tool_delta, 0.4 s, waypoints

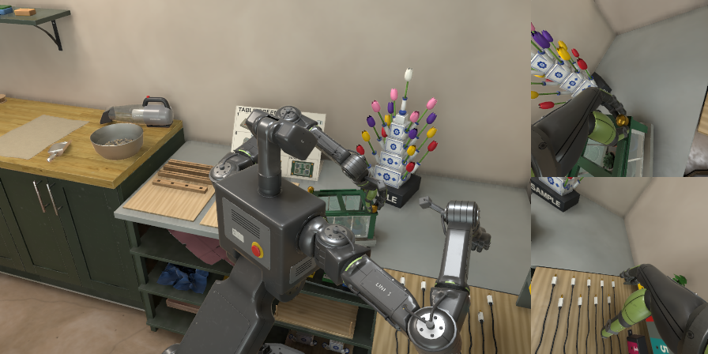R 515 811 898, 0 100 0, 74 0 67, 96, tips 15 -12 123, 21 106 124, 4 106 125, -13 107 122, -28 104 102. L 367 900 1242, 1 100 0, -82 1 -58, 19, tips 15 -30 124, 24 -63 125, 6 -64 125, -9 -40 62, -21 -39 56. Base. Camera 1065, -1 53 85, 100 1 0

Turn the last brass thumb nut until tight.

R500500500t500500500 L498500500499501502485t500497499i500502499m500500500r499499499l500499499
